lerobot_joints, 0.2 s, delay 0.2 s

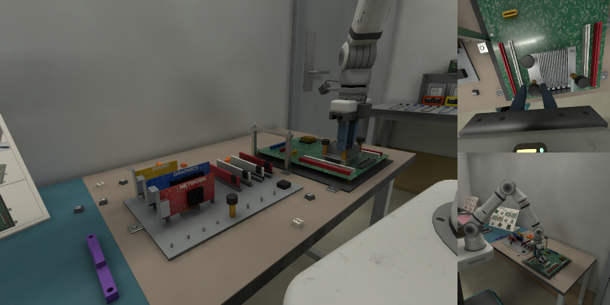R joints 41 36 114 0 31 -42, 428 -315 77, -1 1 -100, 3 -100 -1, 30. Torso joints 514. Base. Camera 83 274 268, 81 -50 -32, -54 -84 -3
{"j1.pos": 40.6, "j2.pos": 35.9, "j3.pos": 113.6, "j4.pos": 0.1, "j5.pos": 31.0, "j6.pos": -42.2, "grip.pos": 27, "t1.pos": 513.8, "forward.pos": 0.0, "left.pos": 0.0, "turn_left.pos": 0.0}

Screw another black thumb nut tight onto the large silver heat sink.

{"j1.pos": 40.5, "j2.pos": 35.9, "j3.pos": 113.6, "j4.pos": -0.6, "j5.pos": 30.9, "j6.pos": -96.1, "grip.pos": 27, "t1.pos": 513.8, "forward.pos": 0.2, "left.pos": 0.0, "turn_left.pos": 0.0}
